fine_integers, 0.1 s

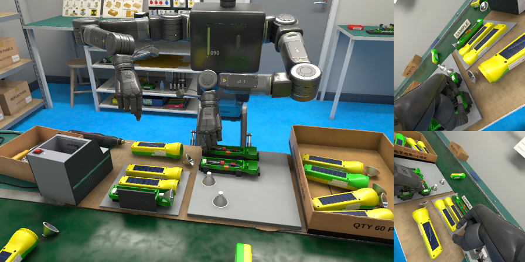R 461 -267 914, 0 1 -100, 90 43 0, 5, tips 15 33 125, 16 61 126, 7 44 74, -10 40 66, -21 39 60. L 433 -42 788, 0 14 -99, -100 5 0, 13, tips 17 -27 106, 17 -67 108, 6 -43 74, -10 -40 66, -22 -39 59. Camera 1252 2 1322, -86 -9 -50, -10 99 1
46068,-26689,91412,-16794,-26523,-72,452,1492,3261,12469,1586,6057,12588,659,4369,7413,-971,3999,6610,-2089,3911,5982,43342,-4173,78751,-20981,21990,1508,1319,1724,-2677,10607,1734,-6653,10772,624,-4339,7418,-1013,-4005,6599,-2156,-3900,5949

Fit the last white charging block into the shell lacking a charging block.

46065,-26707,91412,-16800,-26526,-60,432,1484,3279,12466,1573,6087,12593,657,4373,7375,-975,4003,6559,-2063,3913,5999,43304,-4144,78737,-21049,22069,1377,1153,1719,-2917,10607,1734,-6386,10774,623,-4350,7439,-1055,-4005,6541,-2078,-3897,5863
